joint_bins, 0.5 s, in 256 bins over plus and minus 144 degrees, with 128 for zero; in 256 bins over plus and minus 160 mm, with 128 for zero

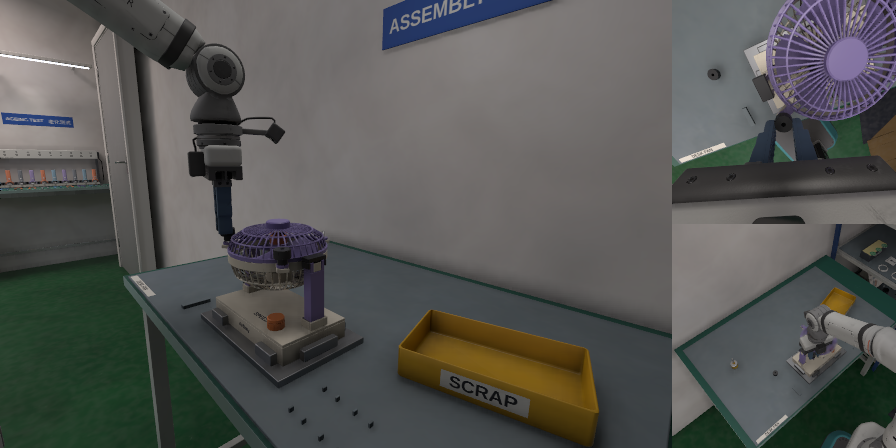R joints 24 6 116 0 59 8, 439 -166 172, 0 0 -100, -53 -85 0, 20. Torso joints 372. Base. Camera 98 -593 275, 83 53 -19, 54 -84 1

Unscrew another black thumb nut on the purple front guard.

127 128 127 128 128 181 59 128 128 128 128
